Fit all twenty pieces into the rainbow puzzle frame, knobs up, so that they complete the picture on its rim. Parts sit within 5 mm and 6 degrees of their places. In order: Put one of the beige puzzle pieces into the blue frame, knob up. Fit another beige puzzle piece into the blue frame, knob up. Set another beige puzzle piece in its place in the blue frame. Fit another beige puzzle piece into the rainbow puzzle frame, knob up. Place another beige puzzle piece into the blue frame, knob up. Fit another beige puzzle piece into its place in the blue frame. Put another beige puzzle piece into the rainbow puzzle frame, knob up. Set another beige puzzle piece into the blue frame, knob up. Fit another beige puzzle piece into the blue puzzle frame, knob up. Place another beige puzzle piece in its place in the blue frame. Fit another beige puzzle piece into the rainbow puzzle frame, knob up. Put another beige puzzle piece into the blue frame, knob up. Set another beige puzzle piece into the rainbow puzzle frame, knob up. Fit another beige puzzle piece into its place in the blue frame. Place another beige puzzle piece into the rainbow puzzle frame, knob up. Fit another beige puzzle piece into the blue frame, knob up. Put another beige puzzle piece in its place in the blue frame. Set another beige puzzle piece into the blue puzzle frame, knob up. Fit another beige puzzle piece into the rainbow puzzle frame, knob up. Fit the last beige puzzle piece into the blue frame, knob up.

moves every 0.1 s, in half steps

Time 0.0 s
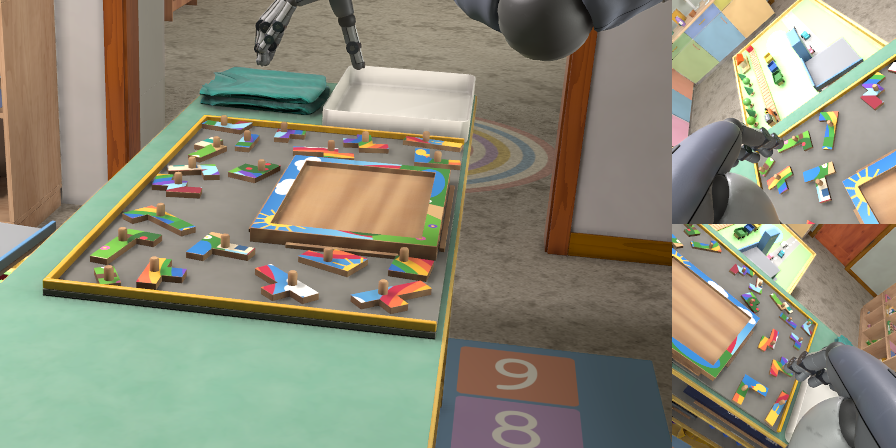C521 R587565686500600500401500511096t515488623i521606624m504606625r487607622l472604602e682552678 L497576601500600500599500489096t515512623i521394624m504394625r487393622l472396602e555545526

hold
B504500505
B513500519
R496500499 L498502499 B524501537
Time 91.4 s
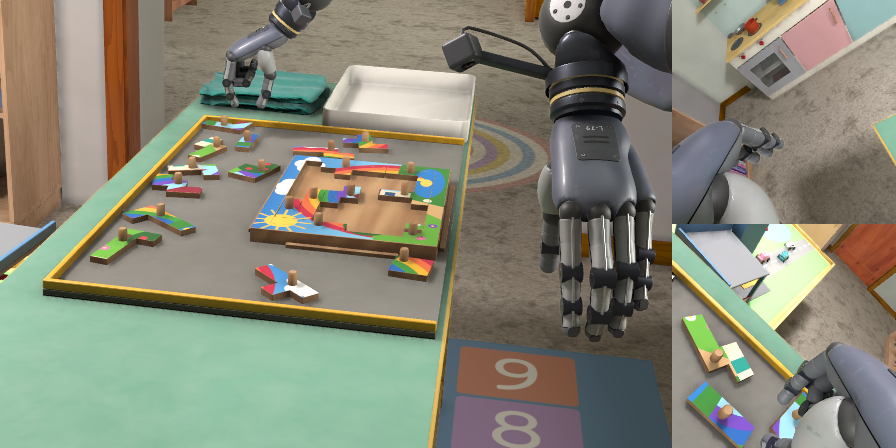C521 R467625723499600499400499500017t515525625i515569625m506544574r490541566l479539559e558541703 L551587453500600500497500600096t515512623i521394624m504394625r487393622l472396602e617531435

R471500531500540500500
R471502531502540499500
R470506532502538499500
R471516529500536500500
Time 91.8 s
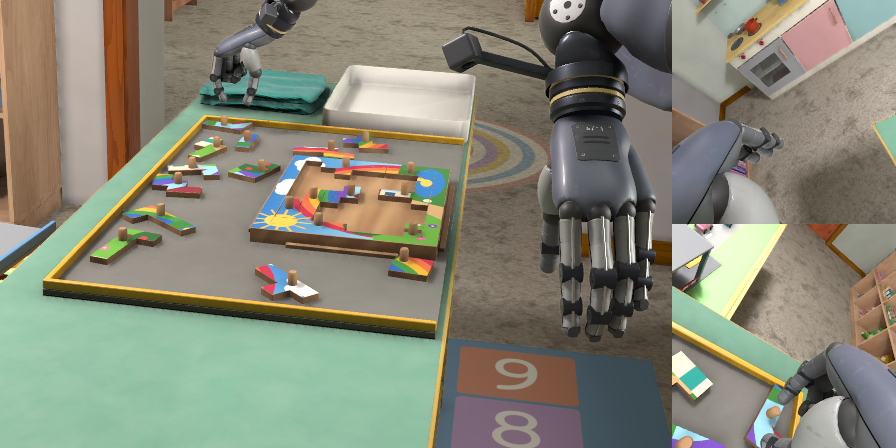C521 R460625730499600500404499530017t515525625i515569625m506544574r490541566l479539559e551543699 L551587453500600500497500600096t515512623i521394624m504394625r487393622l472396602e617531435

R476522526499532498500
R483522520502524499500
R489518512502516499500
hold
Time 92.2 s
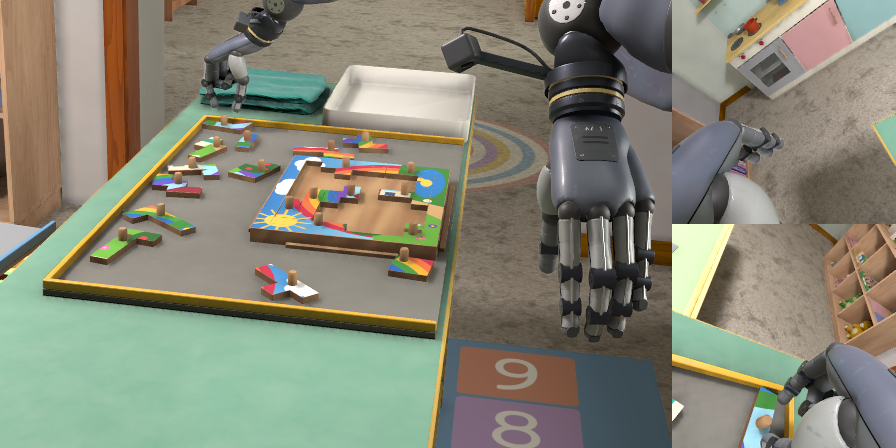C521 R456630734500600500412500547017t515525625i515569625m506544574r490541566l479539559e543547693 L551587453500600500497500600096t515512623i521394624m504394625r487393622l472396602e617531435

hold
hold
R501500502
R501502502t501505500i500497500
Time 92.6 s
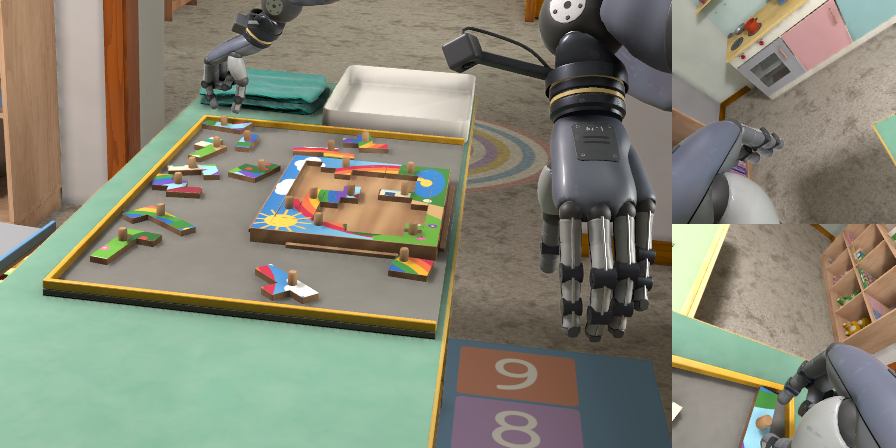C521 R456630734500600500412500548017t515525625i515569625m506544574r490541566l479539559e543548693 L551587453500600500497500600096t515512623i521394624m504394625r487393622l472396602e617531435

R500514500t501506500i500496500
R500524500t500506500i499496500
R499526498t500505500i500495500
R500520500t500505500i500495500
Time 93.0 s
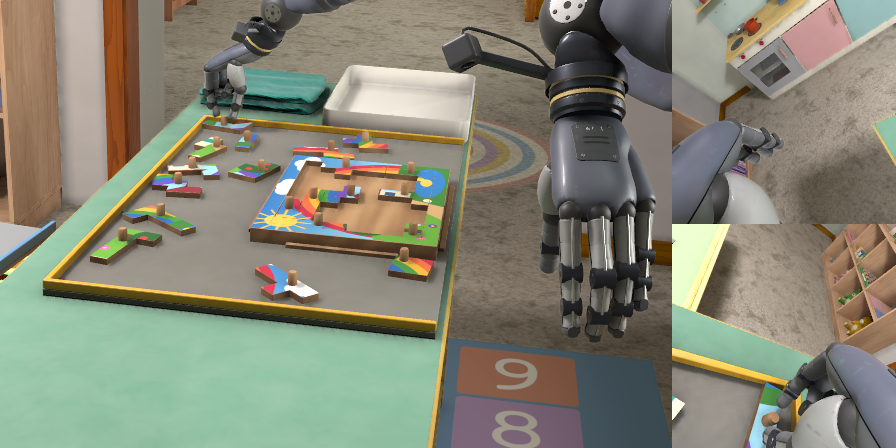C521 R456634734500600500412500547009t515531625i515565625m506544574r490541566l479539559e541551690 L551587453500600500497500600096t515512623i521394624m504394625r487393622l472396602e617531435

R500512500t500505500i501495500
Rt500505500i501495500
Rt500505500i501495500
Rt500502499i500498499
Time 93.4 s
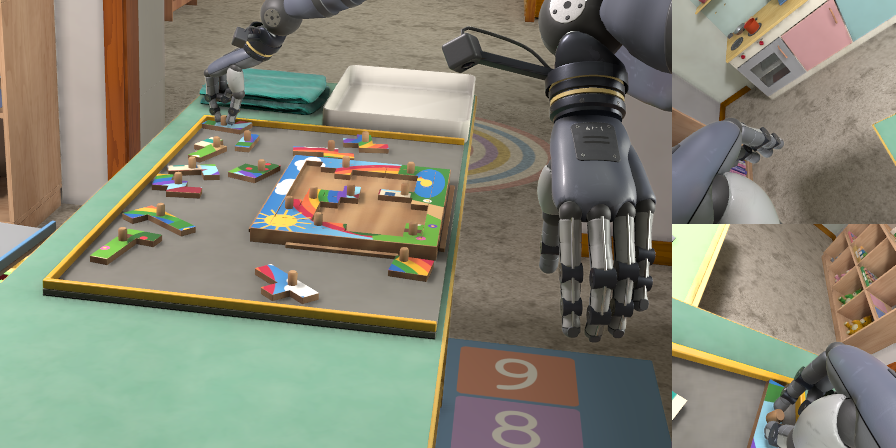C521 R456636734500600500412500547001t515536625i516560626m506544574r490541566l479539559e541553689 L551587453500600500497500600096t515512623i521394624m504394625r487393622l472396602e617531435

Rt500504498i500496498m500500499r500500499l500500499
Rm500500497r500500497l500500498
R500498500t500506498i500495499
R500490500t500505499m500500497r500500497l500500498
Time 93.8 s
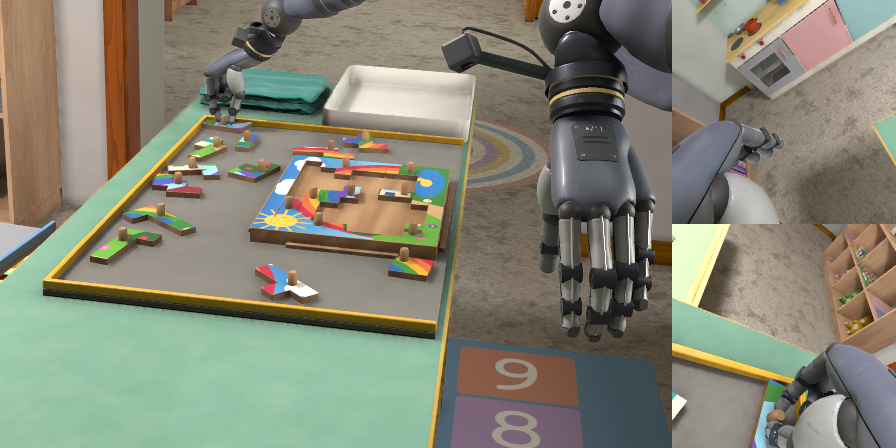C521 R456636734500600500412500547001t515536624i516559625m506544572r490541564l479539558e541553689 L551587453500600500497500600096t515512623i521394624m504394625r487393622l472396602e617531435

R500478500i501496499
R501466498500498500500
R505458494500492500500t501505499
R513456488500484500500i500497499
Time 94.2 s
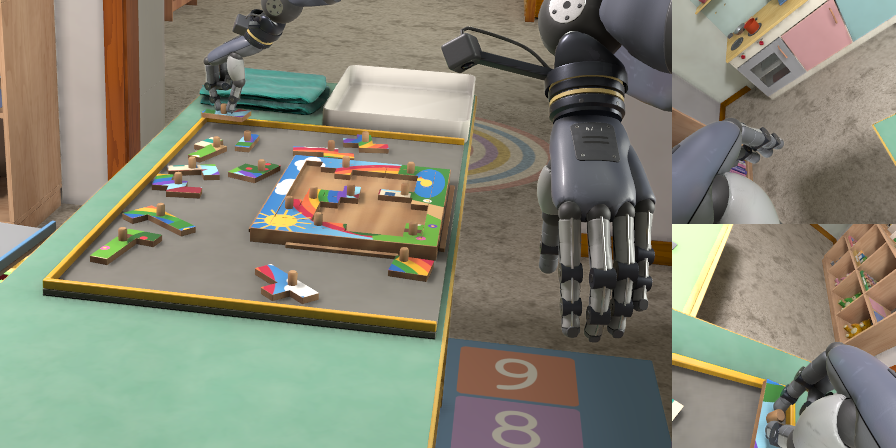C521 R456629734500600500411500545001t515536625i516559625m506544570r490541562l479539556e544547694 L551587453500600500497500600096t515512623i521394624m504394625r487393622l472396602e617531435

R521458477498476501500
R525470472498468501500t501504499r500500501
R529486469500464500500
R528496467500462500500
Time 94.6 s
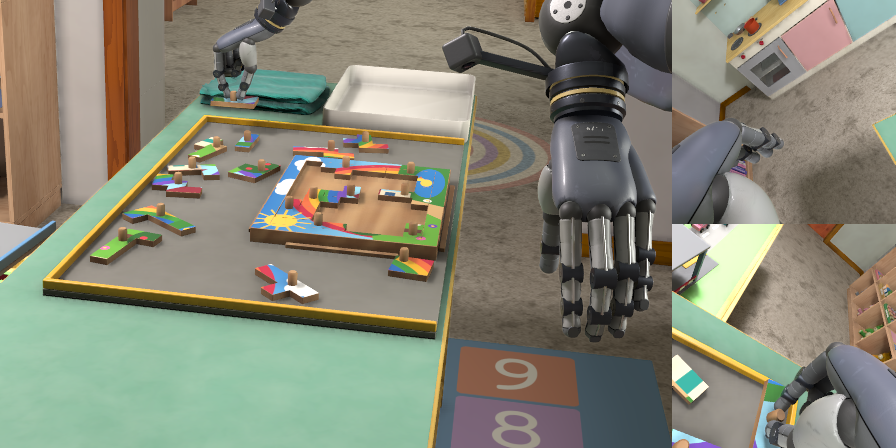C521 R462623728500600500403500524001t515536625i516559625m506544570r490540563l479539556e554541701 L551587453500600500497500600096t515512623i521394624m504394625r487393622l472396602e617531435

R526498468500460500500
R528498467500460500500
R528500467500462500500
R528500467500462500500
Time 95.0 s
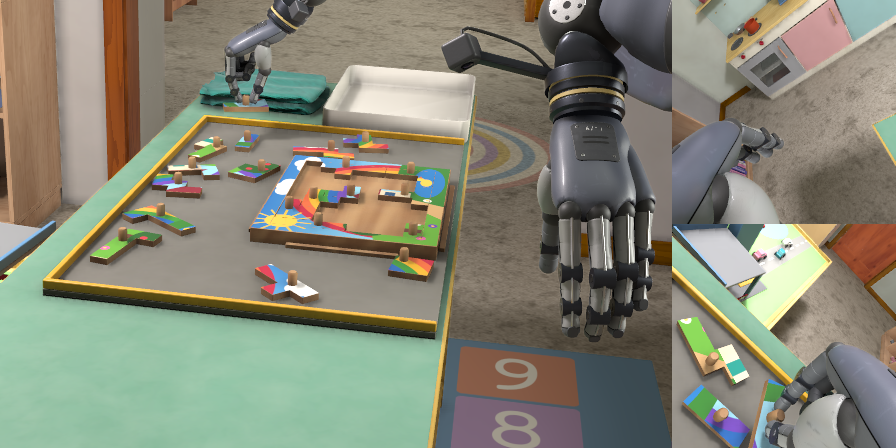C521 R468623721500600501400500495001t515536625i516559625m506544570r490541563l479539556e560540704 L551587453500600500497500600096t515512623i521394624m504394625r487393622l472396602e617531435

R528500467499462498500
R528500467499462498500m500500501
R529500469498462501500
R529500469498460501500
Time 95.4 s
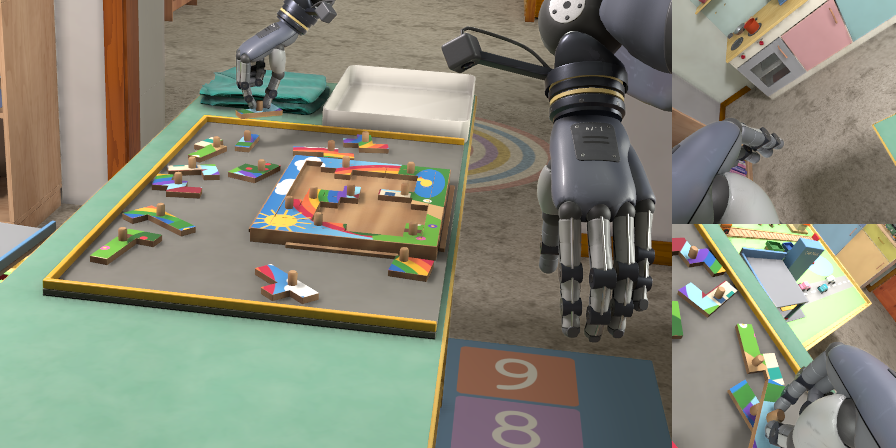C521 R474623714500600501406500467001t515536625i516559625m506544571r490541563l479539556e563538705 L551587453500600500497500600096t515512623i521394624m504394625r487393622l472396602e617531435

R528500467500460500500
R529500469500462500500
R529500469500462500500
R528498467500462500500
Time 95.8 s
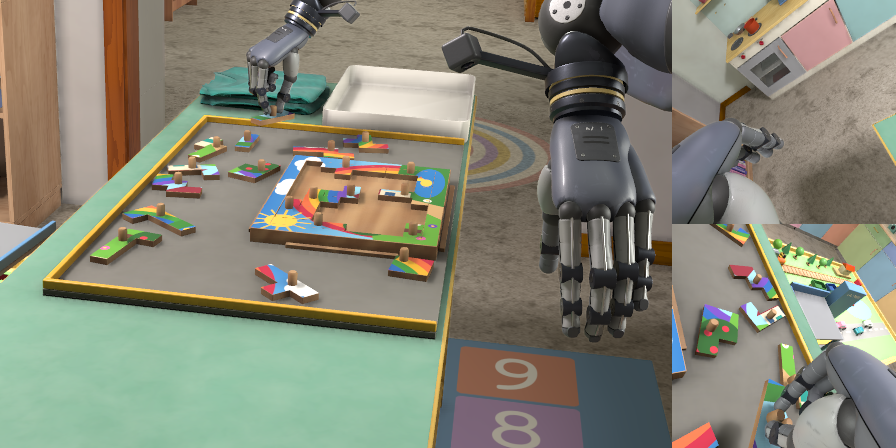C521 R480623707499600501420500440001t515536625i516560625m506544571r490541563l479539556e565537706 L551587453500600500497500600096t515512623i521394624m504394625r487393622l472396602e617531435

R528500467500462500500
R528500467500462500500
R529500469500462500500
R529500469500462500500
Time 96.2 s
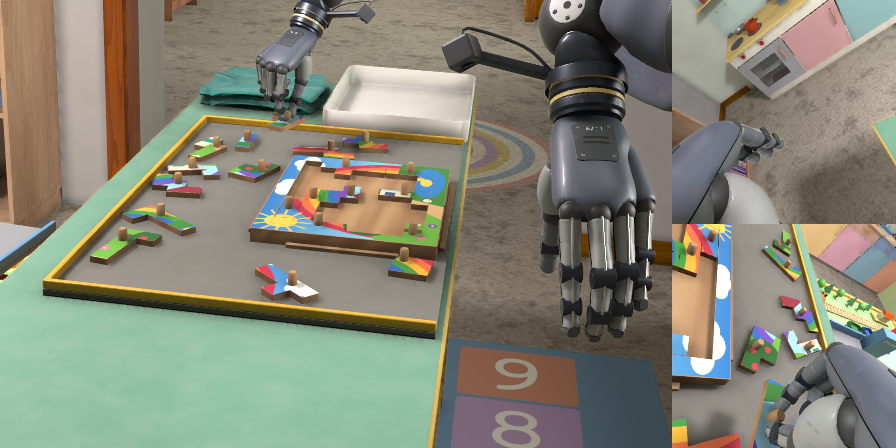C521 R486623699498600501440500420001t515536625i516560625m506544571r490541563l479539556e566537706 L551587453500600500497500600096t515512623i521394624m504394625r487393622l472396602e617531435

R529500469500462500500
R529500469499462498500
R528500467499462498500
R528500467500462500500
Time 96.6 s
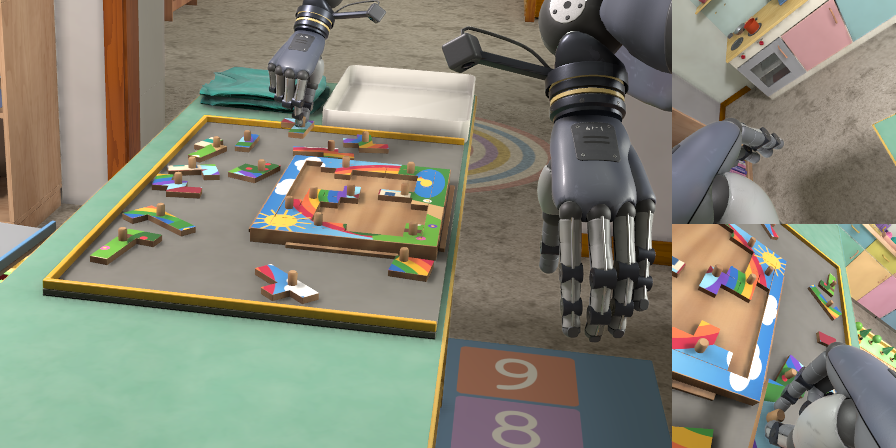C521 R492623693499600501466500406001t515536625i516560625m506544571r490541563l479539556e566537706 L551587453500600500497500600096t515512623i521394624m504394625r487393622l472396602e617531435

R528500467500462500500
R529500469500462500500
R528498467500462500500e492496500
R528498467500462500500
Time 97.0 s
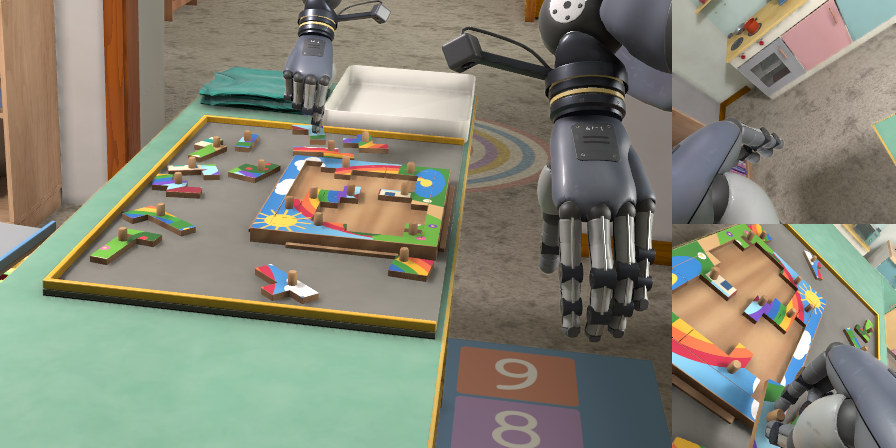C521 R499623685498600500495500400001t515536625i516560625m506544571r490541563l479539556e565536706 L551587453500600500497500600096t515512623i521394624m504394625r487393622l472396602e617531435

R526498468500462500500
R529502469499462498500
R529500469500462500500
R528500467498462501500
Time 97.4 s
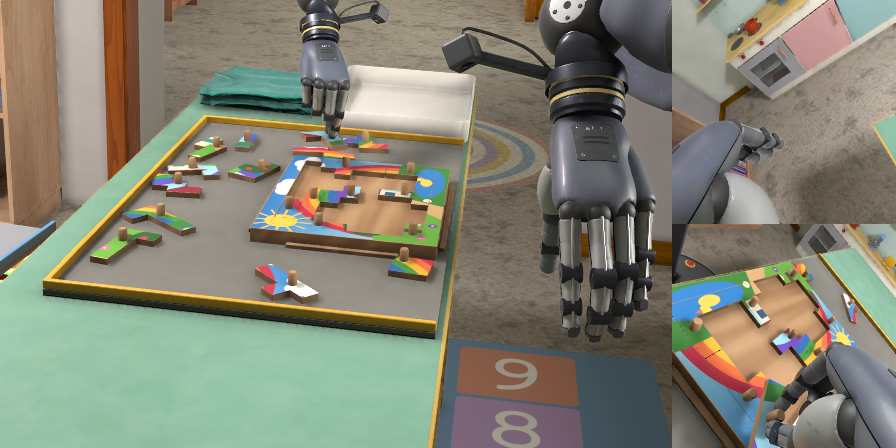C521 R505623678498600500524500403001t515536625i516560625m506544571r490541563l479539556e564537706 L551587453500600500497500600096t515512623i521394624m504394625r487393622l472396602e617531435

R528500467498462501500
R528500467500462500500
R528500467500462500500
R528500467500462500500
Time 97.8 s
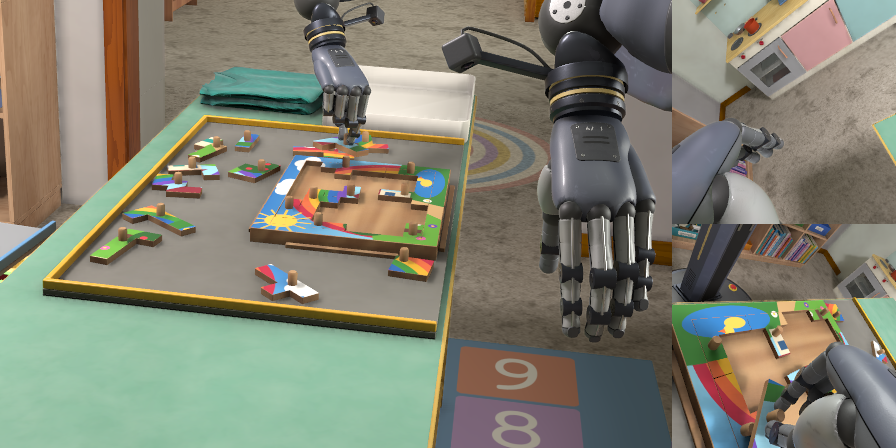C521 R511623671497600499551500414001t515536625i516560625m506544571r490541563l479539556e563537705 L551587453500600500497500600096t515512623i521394624m504394625r487393622l472396602e617531435

R529498469499462498500
R529498469499462498500
R526500468500462500500
R526500468500464500500
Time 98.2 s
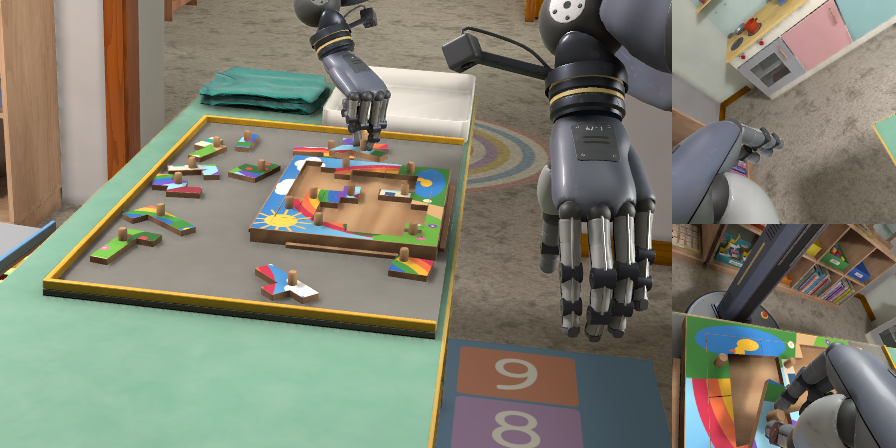C521 R517623664498600498574500432001t515536625i516560625m506544571r490541563l479539556e561539704 L551587453500600500497500600096t515512623i521394624m504394625r487393622l472396602e617531435

R528500467500464500500
R528500467500462500500
R529500469500462500500
R527506471500464500500e483506492
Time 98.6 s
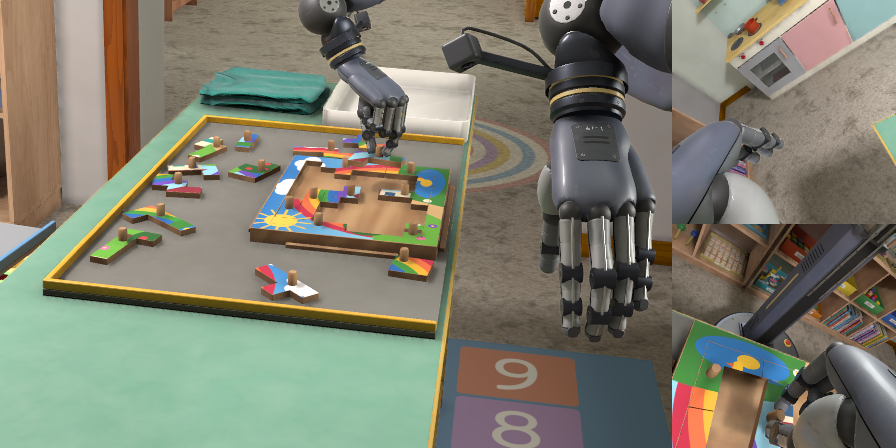C521 R523623657498600498590501456001t515536625i516560625m506544571r490541563l479539556e559541703 L551587453500600500497500600096t515512623i521394624m504394625r487393622l472396602e617531435

R523512472499468498500
R515512481499478498500
R509512489500488500500
R505506494500494500500
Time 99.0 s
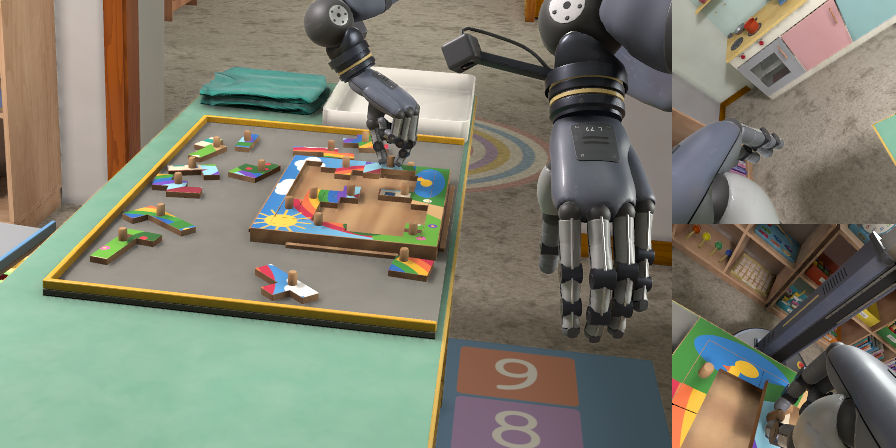C521 R527625652499600497596500473001t515536625i516560625m506544571r490541563l479539556e556543701 L551587453500600500497500600096t515512623i521394624m504394625r487393622l472396602e617531435

R502502499
hold
hold
R498510501500506500500
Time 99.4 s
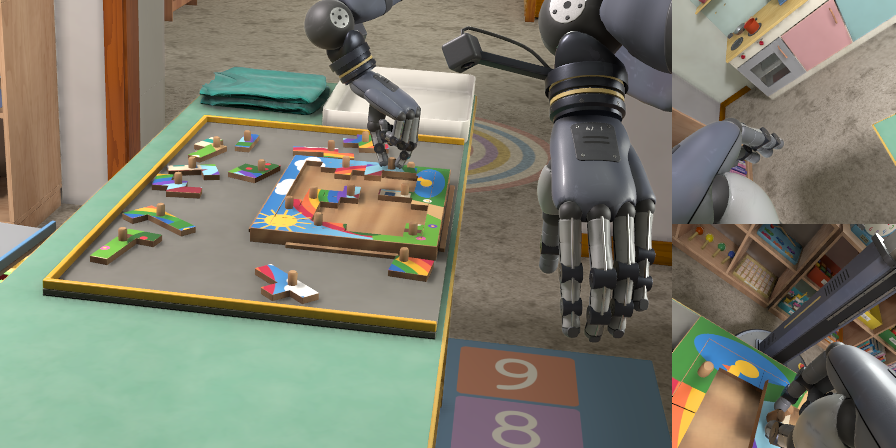C521 R527626652499600497596500473001t515536625i516560625m506544571r490541563l479539556e555543701 L551587453500600500497500600096t515512623i521394624m504394625r487393622l472396602e617531435

R498518499500510500500
R498518499500508500500
R498516501
R500514500
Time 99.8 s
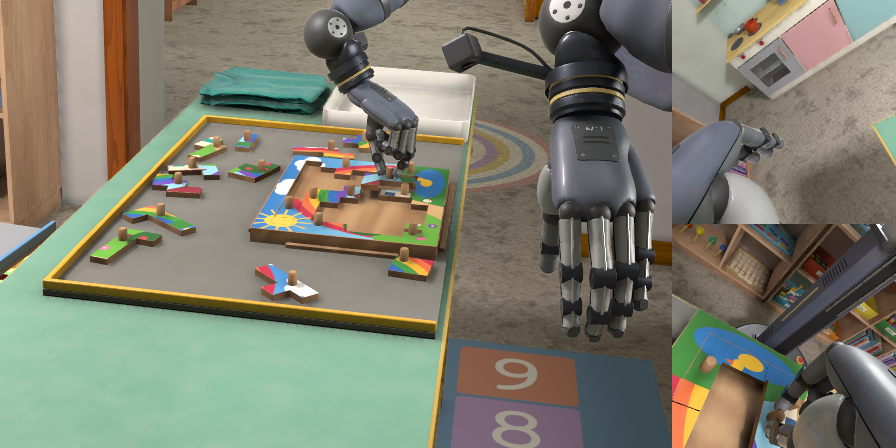C521 R527630652499600497595500468001t515536625i516560625m506544571r490541563l479539556e555544701 L551587453500600500497500600096t515512623i521394624m504394625r487393622l472396602e617531435

R502510499
R500510500
R500510500
R499508498
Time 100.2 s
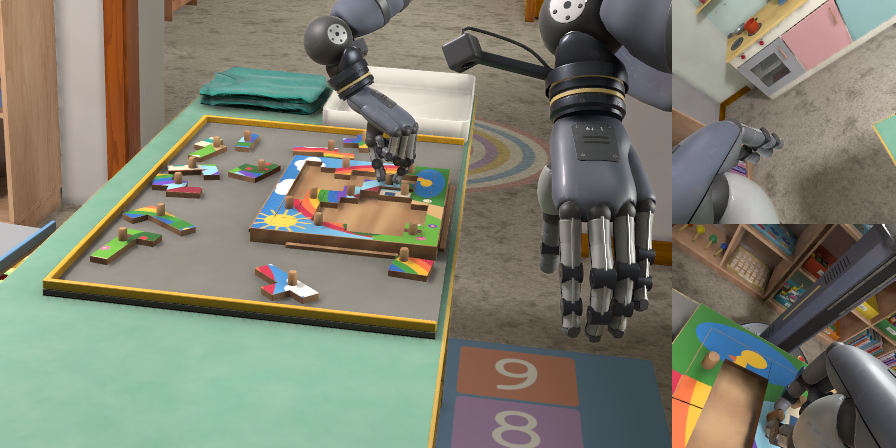C521 R527632652499600497595500469001t515536625i516560625m506544571r490541563l479539556e554545700 L551587453500600500497500600096t515512623i521394624m504394625r487393622l472396602e617531435

R499506496
R499504496
hold
hold
R502502499t501503499
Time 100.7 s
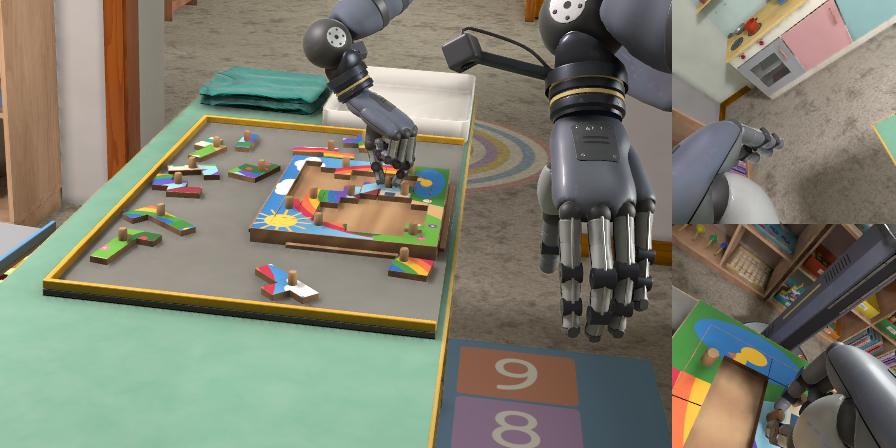C521 R526633652499600497595500469001t515536625i516560625m506544571r490541563l479539556e554546700 L551587453500600500497500600096t515512623i521394624m504394625r487393622l472396602e617531435

Rt500501500i500499500
R500500500t500499500i500501500
R500498500t500498500i500503500
R500490500t500497500i499504500
R500480500t500496500i499505500
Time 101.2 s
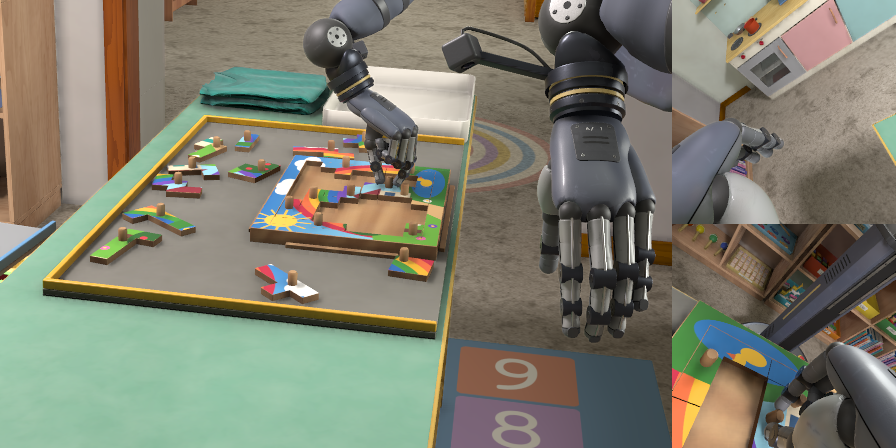C521 R527632652499600497595500469004t515534625i516562625m506544571r490541563l479539556e554546700 L551587453500600500497500600096t515512623i521394624m504394625r487393622l472396602e617531435

R500470494500502500500t500490500i499508500m500500501r500500502l500500501
R501464483500504500500t500492500i500506500m500500502l500500502
R502472462502510499500r500500502
R503482439502514499500i500501500r500500502l500500502
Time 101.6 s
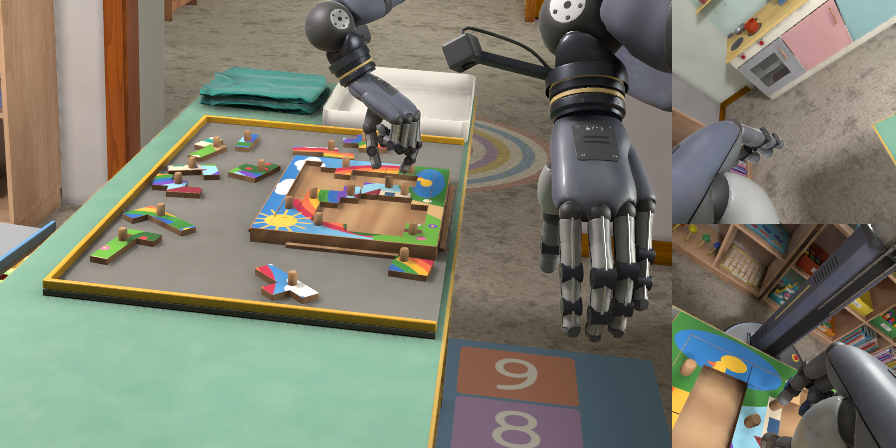C521 R527626647499600498594500465016t515525625i515569625m506544573r490540565l478539558e554544701 L551587453500600500497500600096t515512623i521394624m504394625r487393622l472396602e617531435

R504492420500518500500m500499501
R503498410500522500500e469518478
R504500405500524500500e463520473
R503500403500522500500
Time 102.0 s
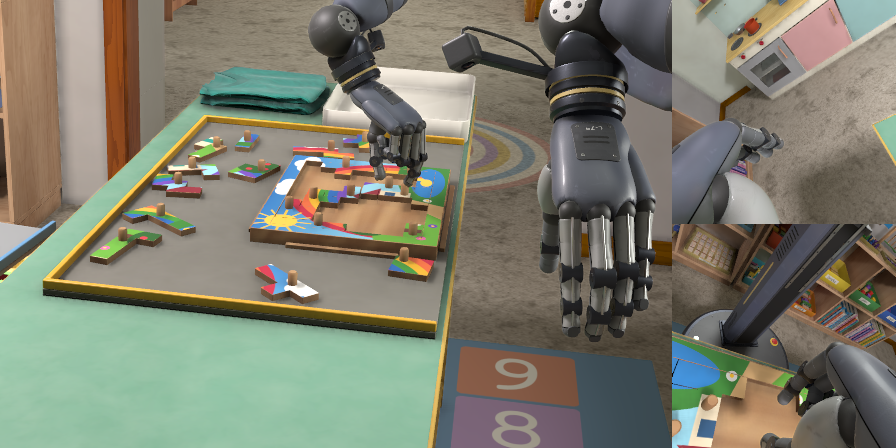C521 R528625628499600499587501451017t515525625i515569625m506543574r490540566l478539559e548548696 L551587453500600500497500600096t515512623i521394624m504394625r487393622l472396602e617531435

R506500405499522498500l501500500
R506500405499524498500
R506502405500524500500
R504506405500522500500
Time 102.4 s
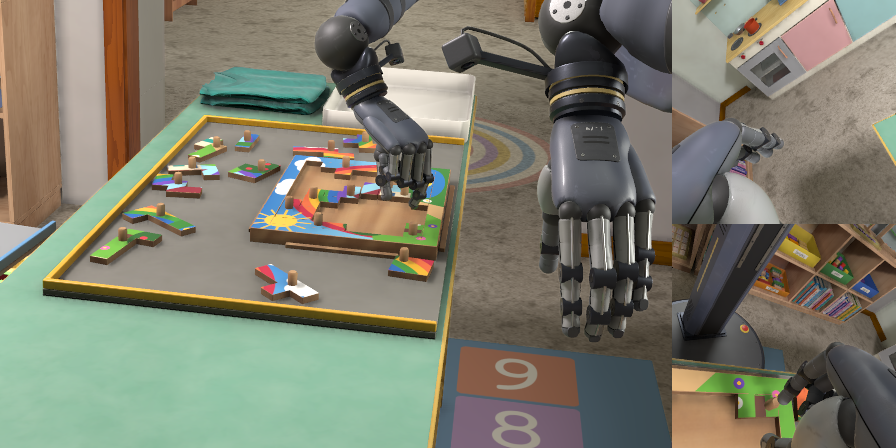C521 R529625607500600500577500436017t515525625i515569625m506543574r490540566l479539559e540555688 L551587453500600500497500600096t515512623i521394624m504394625r487393622l472396602e617531435

R504516412500520500500e466530454
R505522422500520500500e471526456
R502522443500514500500
R501518466498508501500
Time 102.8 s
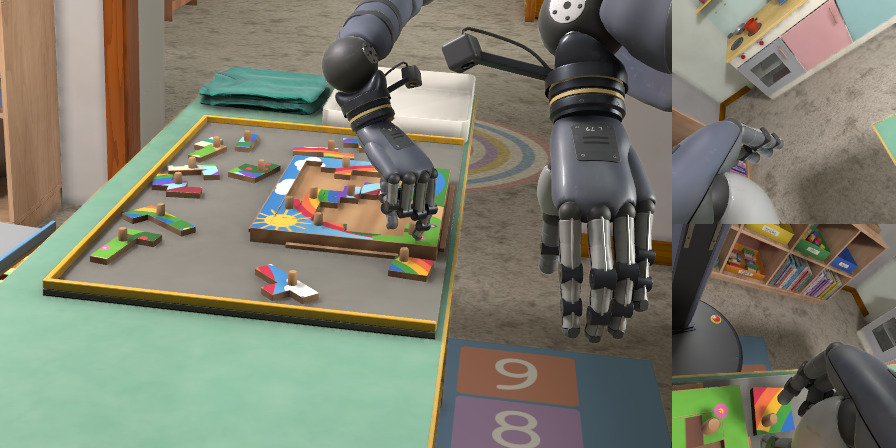C521 R530629590500600501568500427017t515525625i515569625m506543574r490540566l479539559e533561678 L551587453500600500497500600096t515512623i521394624m504394625r487393622l472396602e617531435

R500508485
R501502498
hold
hold
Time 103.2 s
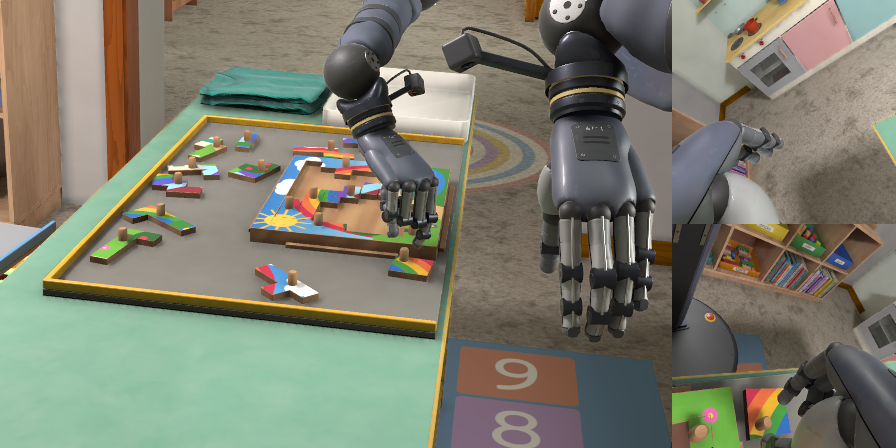C521 R530630588500600500567500426017t515525625i515569625m506543574r490540566l479539559e533562677 L551587453500600500497500600096t515512623i521394624m504394625r487393622l472396602e617531435

R501512502t500506500i500496500
R501524502t500507500i500495500
R500528500t500507500i500495500
R500522500t500506500i500494500
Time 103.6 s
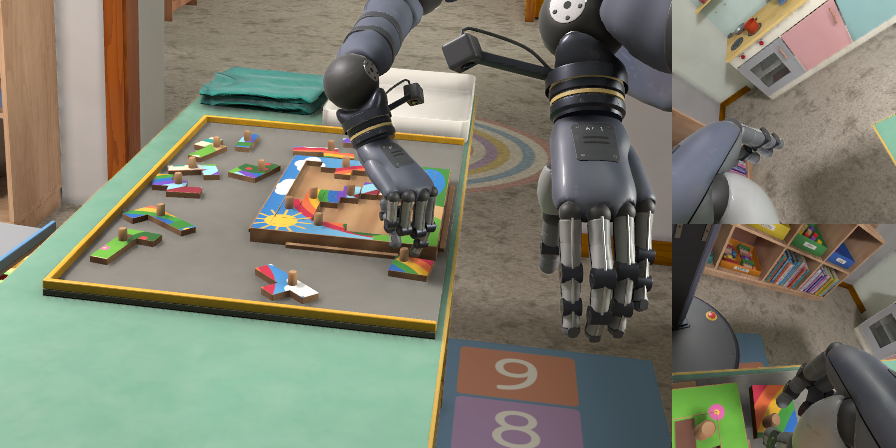C521 R530634588500600500567500425008t515531625i515565626m506543574r490540566l479539559e534564676 L551587453500600500497500600096t515512623i521394624m504394625r487393622l472396602e617531435

R500512500t500506500i500494500
Rt500506500i500494500
Rt500506500i501494500
Rt501503499i501496499
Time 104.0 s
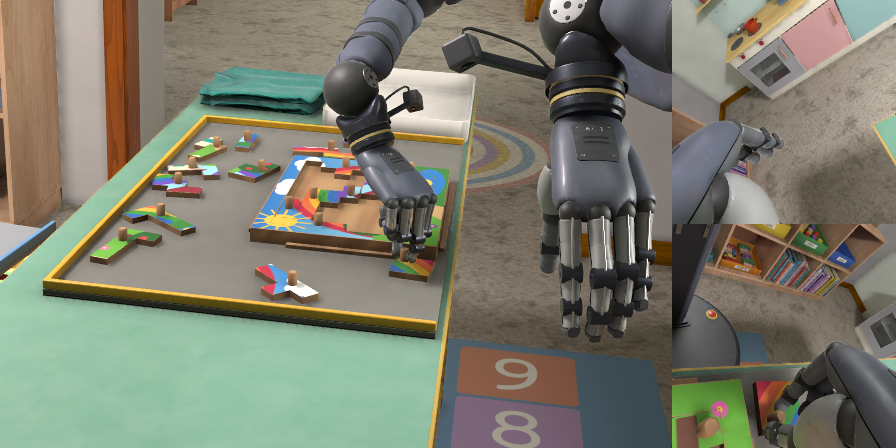C521 R530636588500600499567500426001t515536625i515560626m506543574r490540566l479539559e534565676 L551587453500600500497500600096t515512623i521394624m504394625r487393622l472396602e617531435

Rt501505498i501495498m500500498r500500498l500500499
Rm500500497r500500497l500500498
R500498500i500496498l500500497
R500490500t500504499i500497499m500500498r500500497
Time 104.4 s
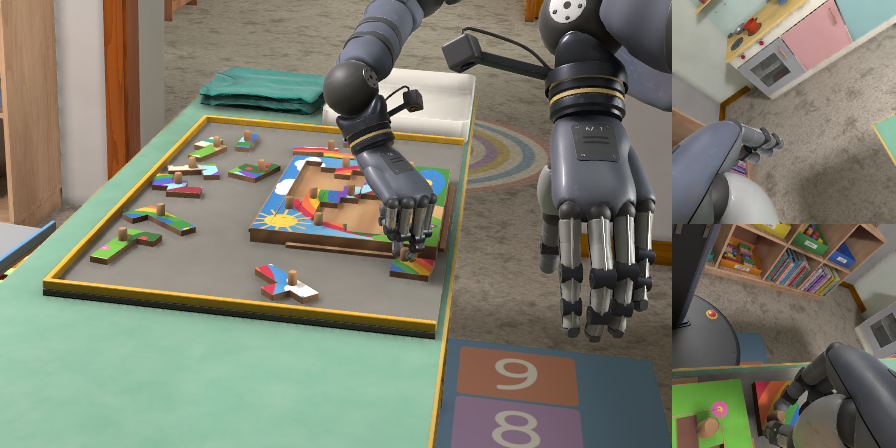C521 R530636588500600500567500426000t515536625i516559626m506543571r490540564l479539557e534565676 L551587453500600500497500600096t515512623i521394624m504394625r487393622l472396602e617531435

R500480500500502500500
R500466500500504500500
R499458502500506500500t500503499
R495456506500516500500
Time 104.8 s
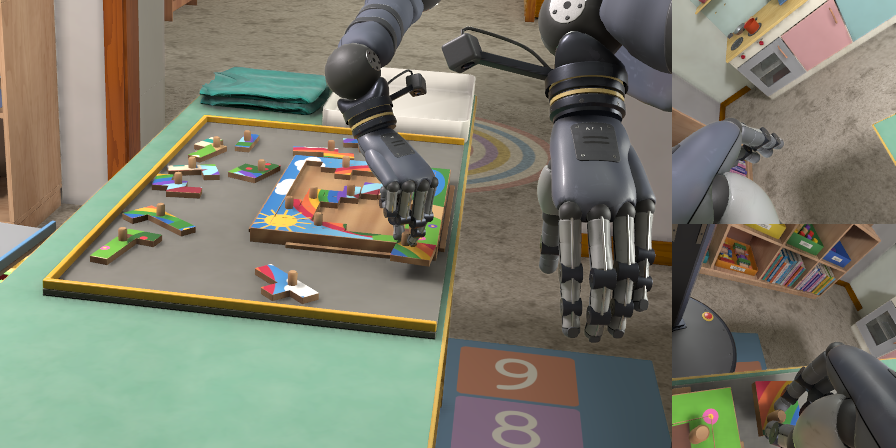C521 R530629589500600500565500424001t515536625i516560626m506543570r490540562l479539556e534562678 L551587453500600500497500600096t515512623i521394624m504394625r487393622l472396602e617531435

R494460508500524500500r500500501
R493472510500532500500
R493486512500536500500t501503499
R493494512500538500500
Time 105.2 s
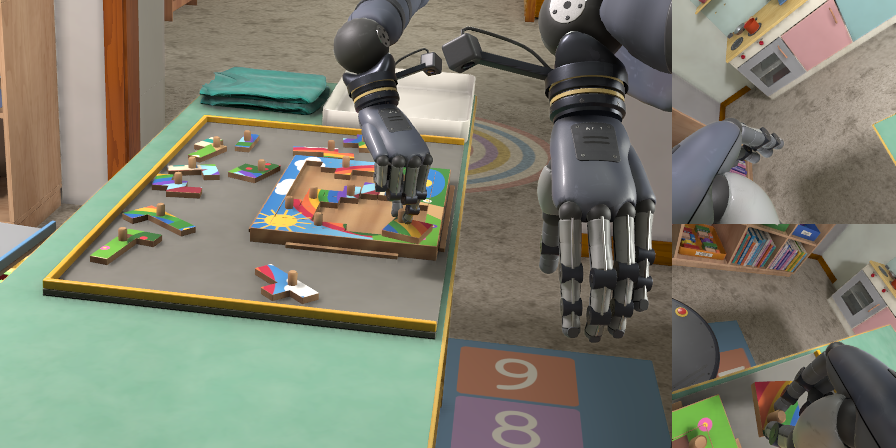C521 R528623591500600500546500411001t515536625i516559626m506543570r490540563l479539556e538558684 L551587453500600500497500600096t515512623i521394624m504394625r487393622l472396602e617531435

R491498511500538500500e520484526
R491500511500536500500
R491500511500536500500
R493500512500538500500
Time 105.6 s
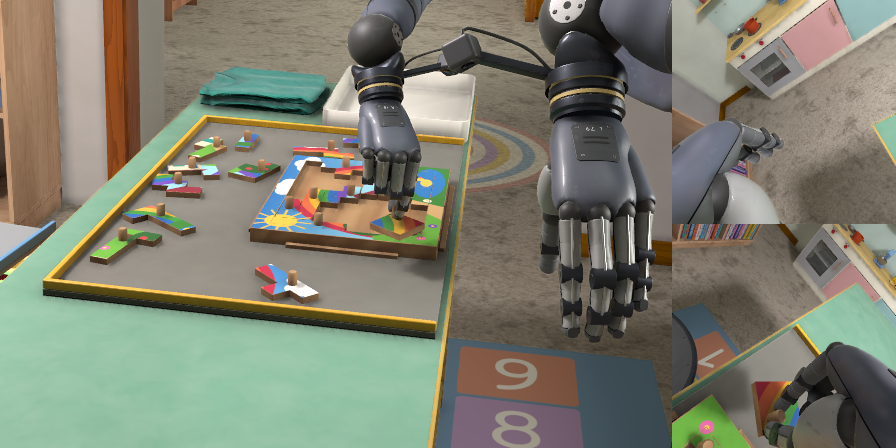C521 R526623593500600500523500403001t515536625i516559626m506543570r490540563l479539556e542556689 L551587453500600500497500600096t515512623i521394624m504394625r487393622l472396602e617531435

R491500513500538500500
R491500511500538500500i500497499l500500501
R491500511501538502500
R491500513501538502500t500503499
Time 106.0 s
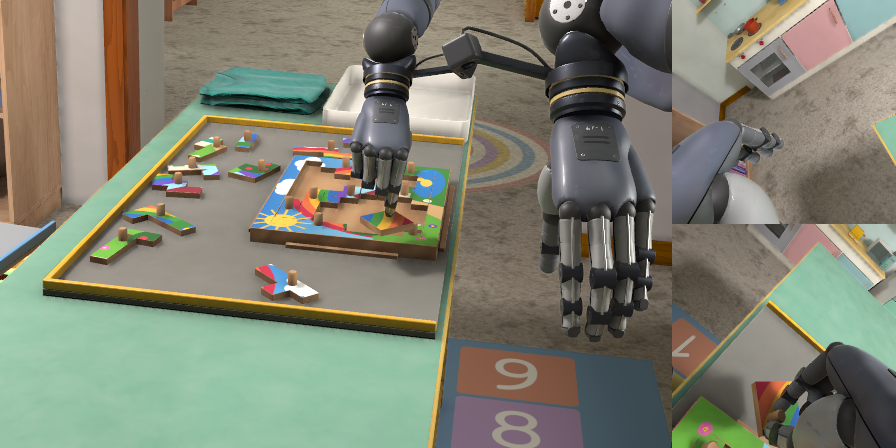C521 R524623596499600500490500401001t515535625i516559626m506543570r490540563l479539557e547554693 L551587453500600500497500600096t515512623i521394624m504394625r487393622l472396602e617531435

R493500510498538501500
R491500511500538500500
R491500511500538500500
R491500513500538500500
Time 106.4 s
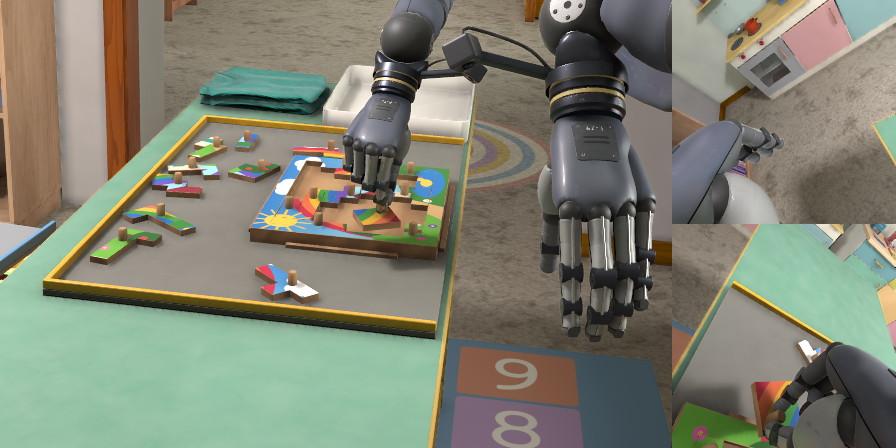C521 R522623598499600500462500407001t515535624i516559625m506543570r490540563l479539557e551555696 L551587453500600500497500600096t515512623i521394624m504394625r487393622l472396602e617531435

R493500512500538500500
R491500511500538500500
R491500511500538500500
R493500510500538500500
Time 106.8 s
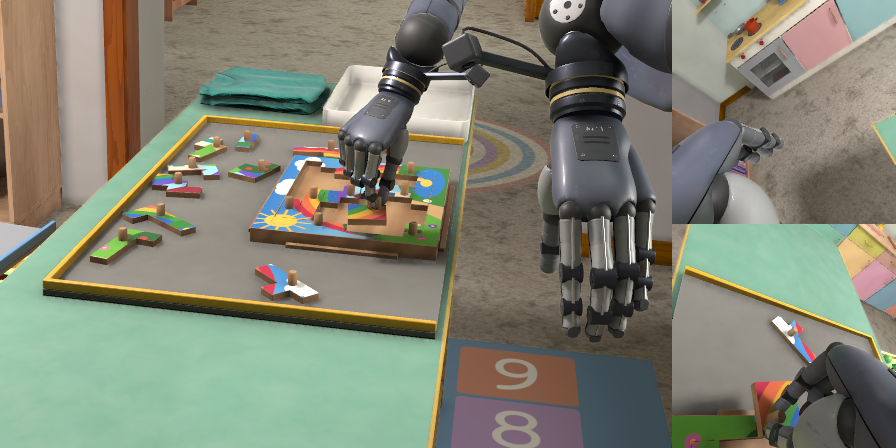C521 R520623601499600500437500422001t515535624i516559625m506543570r490540563l479539557e554557697 L551587453500600500497500600096t515512623i521394624m504394625r487393622l472396602e617531435

R493500510500538500500
R491500513500538500500
R491500513500536500500
R491500511502536501500e495516491
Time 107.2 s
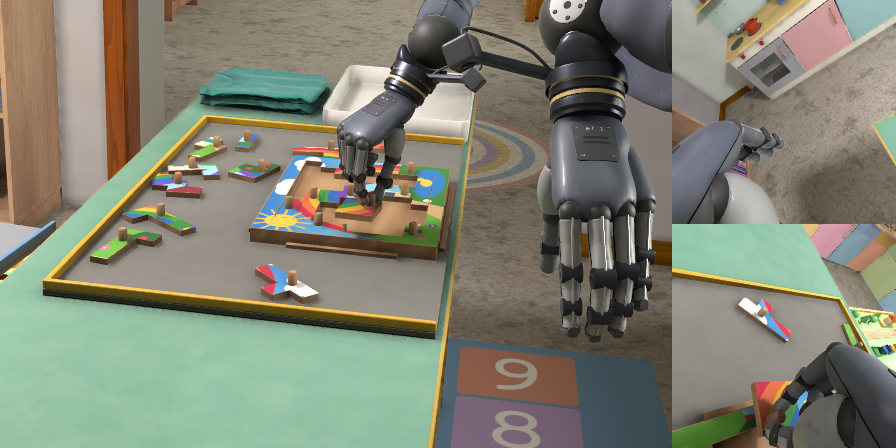C521 R518623604500600500418500443001t515535624i516559625m506543570r490540563l479539557e556561696 L551587453500600500497500600096t515512623i521394624m504394625r487393622l472396602e617531435

R491500511502538501500
R491498511500538500500
R493500510500538500500
R493500510500538500500
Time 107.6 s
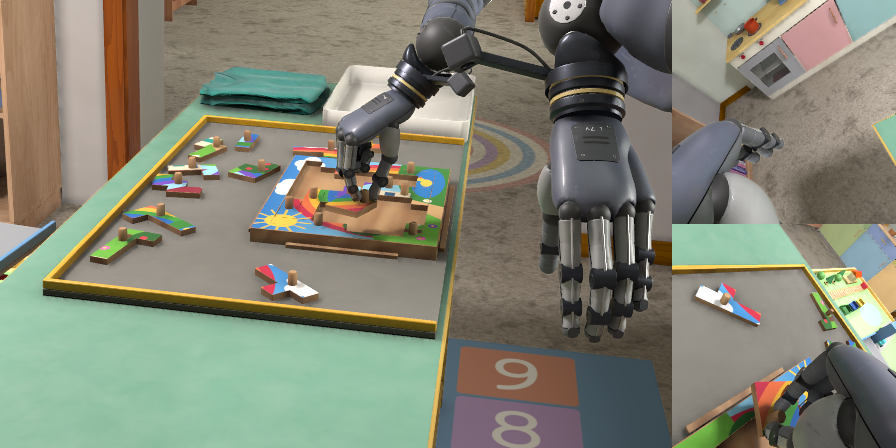C521 R516623606499600501405500469001t515535624i516559625m506543570r490540563l479539557e555565693 L551587453500600500497500600096t515512623i521394624m504394625r487393622l472396602e617531435

R493500510500538500500
R491500511502536499500
R491500511502536499500
R491500511500538500500
